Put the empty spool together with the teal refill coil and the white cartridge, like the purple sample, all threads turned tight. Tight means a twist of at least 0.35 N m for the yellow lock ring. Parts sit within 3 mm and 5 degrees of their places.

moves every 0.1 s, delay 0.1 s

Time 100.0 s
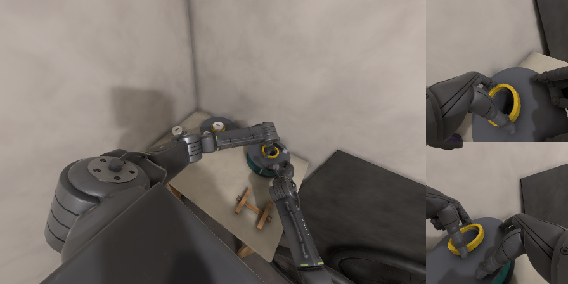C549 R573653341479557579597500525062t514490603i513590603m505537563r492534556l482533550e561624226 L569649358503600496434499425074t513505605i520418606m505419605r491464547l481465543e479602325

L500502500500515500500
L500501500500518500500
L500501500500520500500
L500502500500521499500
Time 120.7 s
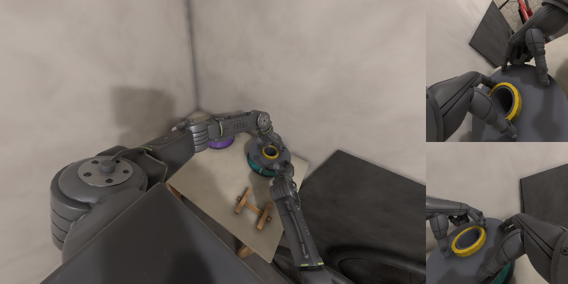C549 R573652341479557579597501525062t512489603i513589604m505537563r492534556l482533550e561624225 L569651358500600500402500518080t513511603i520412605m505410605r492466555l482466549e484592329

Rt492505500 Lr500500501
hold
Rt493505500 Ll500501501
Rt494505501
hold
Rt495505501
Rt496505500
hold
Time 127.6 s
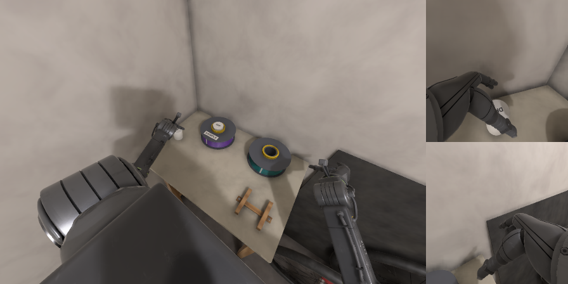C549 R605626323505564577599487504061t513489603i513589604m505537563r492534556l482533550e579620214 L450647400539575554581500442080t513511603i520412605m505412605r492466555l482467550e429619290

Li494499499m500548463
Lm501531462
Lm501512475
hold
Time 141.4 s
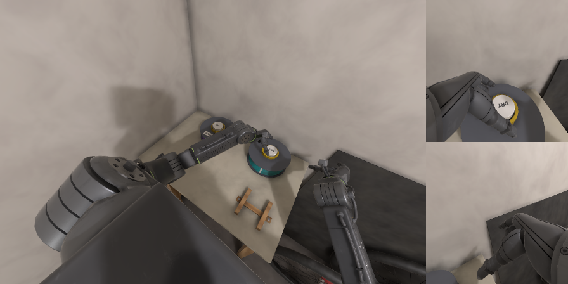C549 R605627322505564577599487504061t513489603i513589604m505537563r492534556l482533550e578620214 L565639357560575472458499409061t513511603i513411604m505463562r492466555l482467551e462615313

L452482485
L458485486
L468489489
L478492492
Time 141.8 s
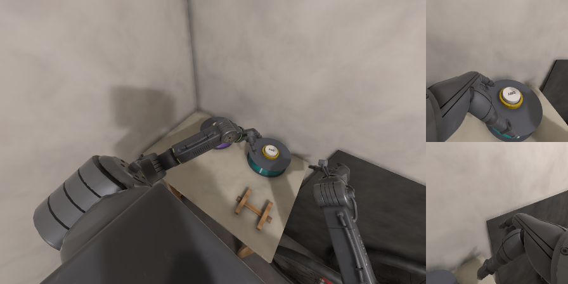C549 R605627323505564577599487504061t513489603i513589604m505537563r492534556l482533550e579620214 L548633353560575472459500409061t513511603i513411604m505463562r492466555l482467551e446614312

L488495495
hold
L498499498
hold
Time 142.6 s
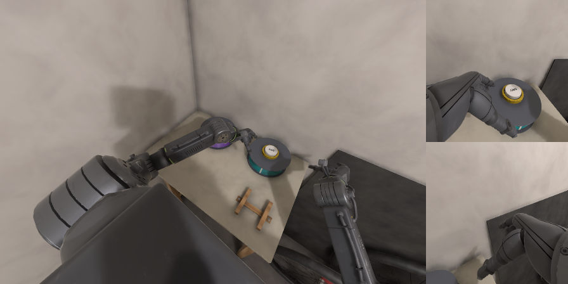C549 R605627323505564577599487504061t513489603i513589604m505537563r492534556l482533550e578620214 L544631351560575472458499409061t513511603i513411604m505463562r492466555l482467551e440613311

hold
hold
hold
hold
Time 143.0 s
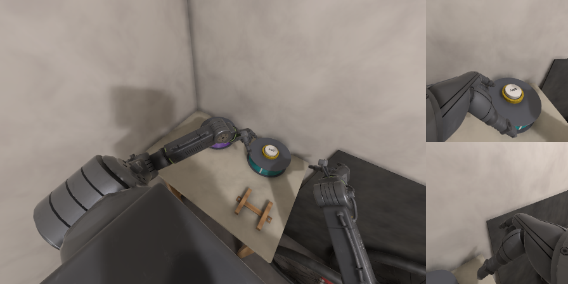C549 R605627323505564577599487504061t513489603i513589604m505537563r492534556l482533550e578620214 L544631351560575472458499409061t513511603i513411604m505463562r492466555l482467551e440613311

done
